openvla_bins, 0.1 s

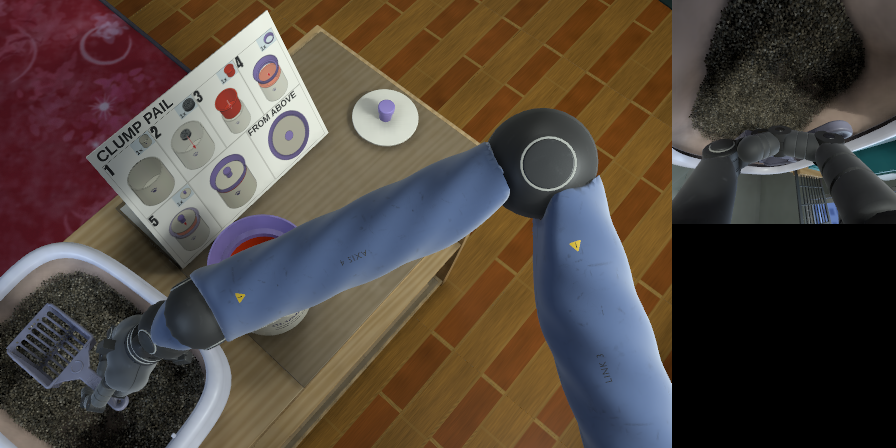R -375 240 1010, -59 39 71, -1 88 -48, 0, tips 0 -2 164, 15 -26 119, -15 32 179. Base. Camera 1173, 0 -40 -92

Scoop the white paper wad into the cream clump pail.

128 128 128 128 128 128 0 128 128 128 128 128 128 128 128 128 128 128 128
